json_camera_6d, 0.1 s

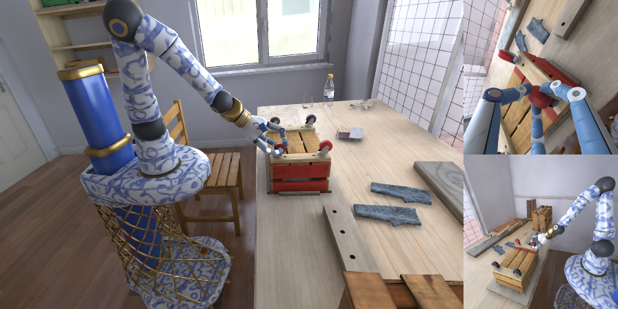R 162 -22 817, 78 58 24, -61 65 44, 21, tips 0 -24 146, 15 0 143, -17 1 143. Base. Camera 1333, -10 -87 -48
{"arm": {"position": [0.162, -0.022, 0.817], "rotation": [-0.101, 0.491, -0.865, -0.615, 0.653, 0.443], "gripper": 0.021, "thumb": [0.000, -0.024, 0.146], "index": [0.015, 0.000, 0.143], "middle": [-0.017, 0.001, 0.143]}, "base": [0.000, 0.000, 0.000]}

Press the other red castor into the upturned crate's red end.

{"arm": {"position": [0.164, -0.021, 0.817], "rotation": [-0.101, 0.497, -0.862, -0.633, 0.637, 0.441], "gripper": 0.036, "thumb": [0.000, 0.018, 0.118], "index": [-0.027, -0.015, 0.102], "middle": [0.025, -0.015, 0.104]}, "base": [0.000, 0.000, 0.000]}
